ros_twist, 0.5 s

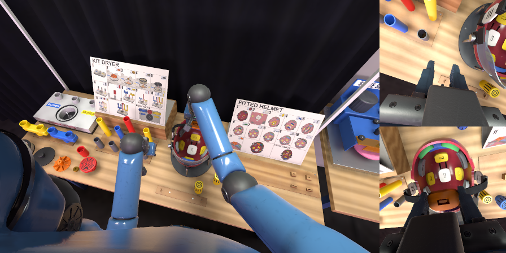R 566 110 287, 15 6 -99, 0 -100 -6, 55. L 407 282 233, 33 7 -94, 20 -98 0, 32. Base. Head 14 56. Camera 98 18 970, 54 14 -83, 25 -97 0

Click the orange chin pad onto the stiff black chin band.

right_twist: {linear: {x: -0.001, y: -0.001, z: 0.024}, angular: {x: 0.00, y: 0.00, z: 0.00}}
right_gripper: {position: 0.045}
left_twist: {linear: {x: 0.000, y: 0.000, z: 0.000}, angular: {x: 0.00, y: 0.00, z: 0.00}}
left_gripper: {position: 0.032}
cmd_vel: {linear: {x: 0.000, y: 0.000}, angular: {z: 0.000}}
head: {pan: 0.00, tilt: 0.00}
